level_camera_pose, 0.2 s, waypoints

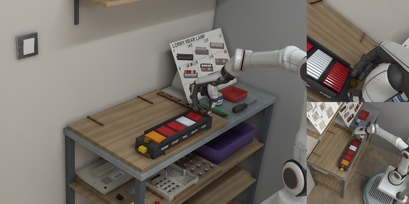R 276 874 1723, 0 100 0, -74 0 67, 30, tips 22 41 176, 34 92 178, 9 92 178, -14 57 94, -31 55 84. Camera 969, 3 45 89, 100 -7 0
R569718681500600500426500567030t500500500i500500500m500500500r500500500l500500500

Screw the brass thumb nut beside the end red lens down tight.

R569719681500600500423500564030i499500499m500499500
